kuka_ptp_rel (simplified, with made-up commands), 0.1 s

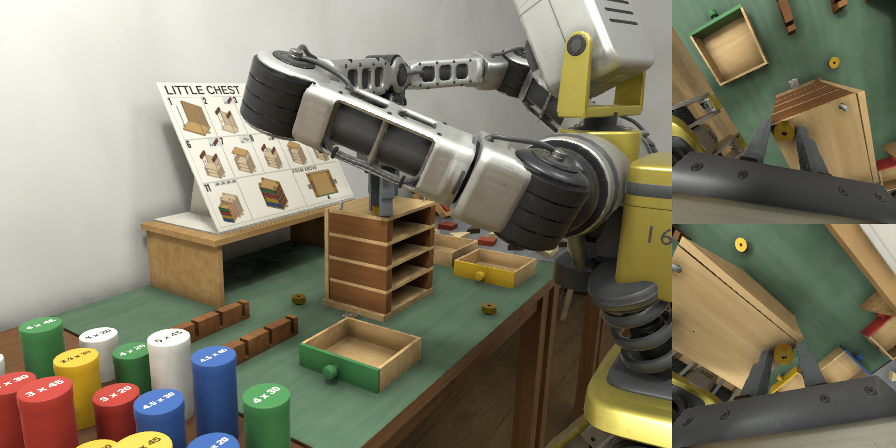R joints 124 26 -109 95 -60 86 8, 429 -88 197, 0 0 -100, 82 -58 -1, 35. L joints 114 28 -89 111 114 -94 -41, 348 64 196, 0 0 -100, 82 -57 0, 35. Torso joints 334. Base. Camera -141 825 383, 59 -77 -23, -79 -61 0

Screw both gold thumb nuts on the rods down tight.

R: PTP_REL {A1 -1.29, A2 0.19, A3 1.68, A4 -0.25, A5 -1.03, A6 1.35, A7 -11.79}
L: PTP_REL {A1 2.05, A2 0.02, A3 -2.37, A4 0.17, A5 1.11, A6 1.86, A7 11.68}
